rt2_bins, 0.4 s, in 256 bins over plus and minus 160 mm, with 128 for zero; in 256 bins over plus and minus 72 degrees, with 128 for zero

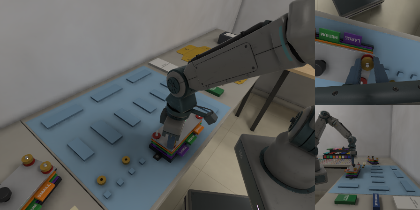R 426 -25 86, 0 0 -100, 27 96 0, 23. Base. Camera 483 361 543, 0 -77 -63, -99 -8 9

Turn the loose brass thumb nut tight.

0 127 128 128 128 128 183 178 128 128 128
